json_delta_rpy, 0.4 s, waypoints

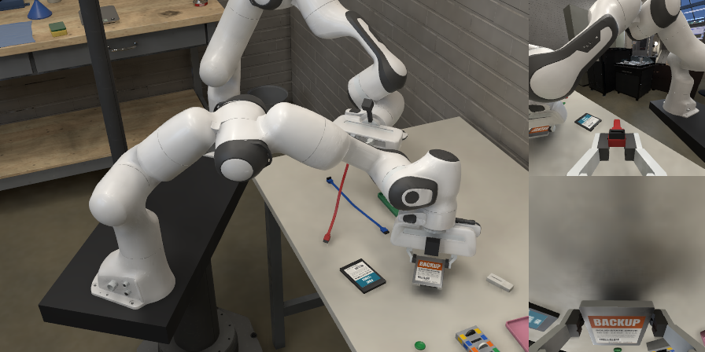R 781 -250 44, 0 -16 -99, 100 -4 1, 69. L 562 -18 207, -25 -97 0, -97 25 0, 15. Camera 733 -1480 1118, -23 79 -56, 97 25 -5

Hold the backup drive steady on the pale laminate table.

{"right": {"position": {"x": -47.9, "y": 39.0, "z": 136.4}, "rotation": {"roll": 19.3, "pitch": -3.8, "yaw": -2.4}, "grip": 0.74}, "left": {"position": {"x": -0.3, "y": 0.1, "z": 0.2}, "rotation": {"roll": 0.0, "pitch": 0.0, "yaw": 0.1}, "grip": 0.00}}
